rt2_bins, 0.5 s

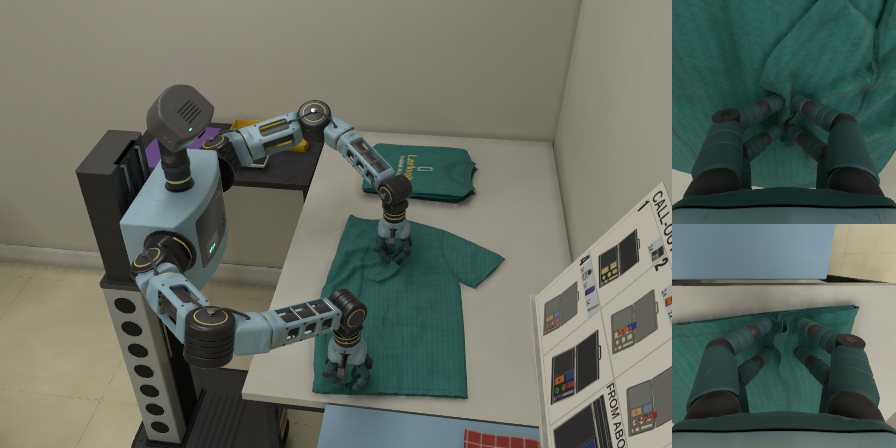R 484 -252 22, 0 0 -100, -100 0 0, 22, tips 19 -20 131, 19 19 131, -19 19 131, -19 -20 131. L 547 194 20, 0 0 -100, -100 0 0, 3, tips 19 12 129, 19 -7 127, -19 -8 128, -19 9 128. Base. Camera 649 -1280 1270, -14 78 -61, 99 15 -3

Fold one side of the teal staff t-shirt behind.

0 128 128 128 128 128 128 254 128 141 123 128 109 120 128 109 120 128 147 120 128 128 128 128 128 128 218 128 132 130 128 120 131 128 120 131 128 136 131 128 128 128
